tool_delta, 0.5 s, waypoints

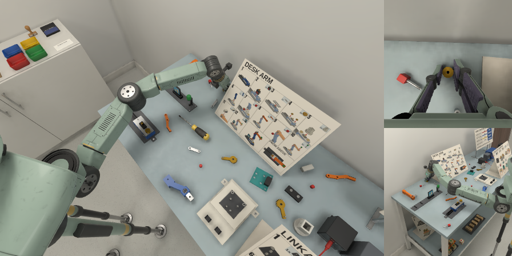R 142 768 699, 34 88 32, 68 0 -73, 24. Base. Camera 795, -5 86 50, 100 5 0

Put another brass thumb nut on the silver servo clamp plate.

R519498450500500500476 B500500500
